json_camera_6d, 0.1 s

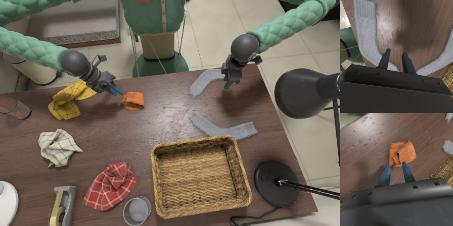R -232 -90 762, 47 40 79, 87 -7 -49, 32. L 255 -137 771, 2 39 92, -9 92 -39, 32. Base. Camera 740, -1 -40 -92
{"right": {"position": [-0.232, -0.090, 0.762], "rotation": [0.140, -0.916, 0.376, 0.869, -0.068, -0.490], "gripper": 0.032}, "left": {"position": [0.255, -0.137, 0.771], "rotation": [0.996, 0.072, -0.048, -0.085, 0.916, -0.392], "gripper": 0.032}, "base": [0.000, 0.000, 0.000]}

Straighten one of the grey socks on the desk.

{"right": {"position": [-0.230, -0.094, 0.746], "rotation": [0.215, -0.909, 0.357, 0.902, 0.045, -0.430], "gripper": 0.032}, "left": {"position": [0.255, -0.137, 0.771], "rotation": [0.996, 0.072, -0.047, -0.085, 0.916, -0.392], "gripper": 0.032}, "base": [0.000, 0.000, 0.000]}
